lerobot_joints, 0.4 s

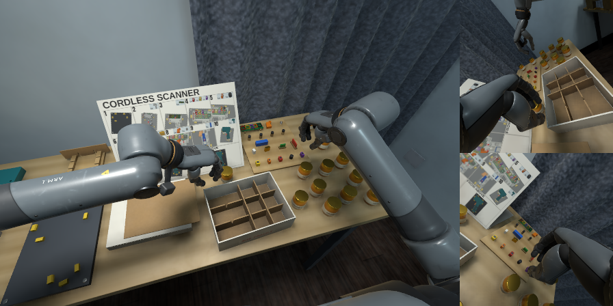R joints -2 44 6 128 38 -79 13, 514 -357 165, 8 -6 -100, 99 14 7, 18, tips 17 30 123, 25 64 124, 6 64 125, -13 40 67. L joints 60 58 -72 129 60 -44 20, 460 -33 145, 3 -9 -100, -36 93 -10, 20, tips 17 -29 123, 25 -66 125, 6 -65 125, -13 -41 67. Torso joints 658. Base. Camera 127 -18 611, 66 -15 -74, -22 -97 0
{"right_j1.pos": -2.2, "right_j2.pos": 43.8, "right_j3.pos": 6.1, "right_j4.pos": 128.3, "right_j5.pos": 38.2, "right_j6.pos": -79.4, "right_j7.pos": 12.5, "right_grip.pos": 19, "right_thumb_x.pos": 16.9, "right_thumb_y.pos": 29.6, "right_thumb_z.pos": 123.2, "right_index_x.pos": 25.1, "right_index_y.pos": 64.5, "right_index_z.pos": 124.4, "right_middle_x.pos": 5.6, "right_middle_y.pos": 64.0, "right_middle_z.pos": 124.8, "right_ring_x.pos": -13.1, "right_ring_y.pos": 40.2, "right_ring_z.pos": 66.6, "left_j1.pos": 60.0, "left_j2.pos": 58.0, "left_j3.pos": -71.8, "left_j4.pos": 128.5, "left_j5.pos": 60.2, "left_j6.pos": -43.8, "left_j7.pos": 19.5, "left_grip.pos": 20, "left_thumb_x.pos": 16.6, "left_thumb_y.pos": -29.1, "left_thumb_z.pos": 123.2, "left_index_x.pos": 25.2, "left_index_y.pos": -65.5, "left_index_z.pos": 124.5, "left_middle_x.pos": 5.6, "left_middle_y.pos": -64.9, "left_middle_z.pos": 124.5, "left_ring_x.pos": -13.1, "left_ring_y.pos": -40.5, "left_ring_z.pos": 66.6, "t1.pos": 657.5, "forward.pos": 0.0, "left.pos": 0.0, "turn_left.pos": 0.0}

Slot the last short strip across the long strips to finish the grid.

{"right_j1.pos": -2.1, "right_j2.pos": 43.9, "right_j3.pos": 6.1, "right_j4.pos": 128.3, "right_j5.pos": 38.3, "right_j6.pos": -79.5, "right_j7.pos": 12.6, "right_grip.pos": 19, "right_thumb_x.pos": 16.9, "right_thumb_y.pos": 29.3, "right_thumb_z.pos": 123.2, "right_index_x.pos": 24.6, "right_index_y.pos": 64.6, "right_index_z.pos": 124.3, "right_middle_x.pos": 5.6, "right_middle_y.pos": 64.1, "right_middle_z.pos": 124.7, "right_ring_x.pos": -13.2, "right_ring_y.pos": 40.2, "right_ring_z.pos": 66.7, "left_j1.pos": 55.7, "left_j2.pos": 74.1, "left_j3.pos": -67.1, "left_j4.pos": 132.4, "left_j5.pos": 63.5, "left_j6.pos": -40.6, "left_j7.pos": 22.0, "left_grip.pos": 20, "left_thumb_x.pos": 16.7, "left_thumb_y.pos": -28.9, "left_thumb_z.pos": 123.3, "left_index_x.pos": 25.3, "left_index_y.pos": -66.2, "left_index_z.pos": 124.7, "left_middle_x.pos": 5.6, "left_middle_y.pos": -64.9, "left_middle_z.pos": 124.5, "left_ring_x.pos": -13.4, "left_ring_y.pos": -40.7, "left_ring_z.pos": 66.1, "t1.pos": 656.6, "forward.pos": 0.0, "left.pos": 0.0, "turn_left.pos": 0.0}
